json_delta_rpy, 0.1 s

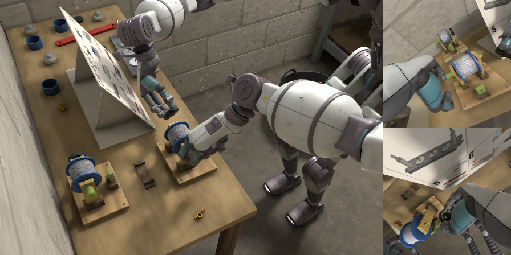R 681 -121 109, -27 87 -40, 13 -38 -92, 41, tips 21 25 153, 30 87 155, 5 86 155. L 671 86 107, 0 0 -100, -100 -1 0, 20, tips 24 -30 134, 25 -86 135, 9 -54 93. Base. Camera 996 577 933, -32 -56 -76, -89 46 3

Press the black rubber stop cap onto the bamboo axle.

{"right": {"position": {"x": 4.0, "y": 3.0, "z": 3.3}, "rotation": {"roll": 4.6, "pitch": 1.1, "yaw": -3.7}, "grip": 0.22}}
